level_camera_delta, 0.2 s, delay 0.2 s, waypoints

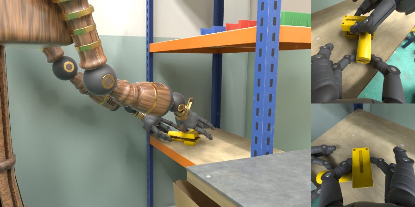R 168 293 1255, 40 63 67, 87 -5 -48, 39, tips 0 -34 144, 23 79 145, 0 23 146, -23 77 145. L 66 325 1281, 76 57 -31, -43 7 -90, 24, tips 0 22 145, 23 -77 145, 0 -20 146, -23 -86 141. Camera 873, 0 14 99, 100 0 0

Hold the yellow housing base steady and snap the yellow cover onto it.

R497508502500501501486t500527491i500500500m500461480r500500500 L497502500498500501485t500489496i500500500m500518493r500506503
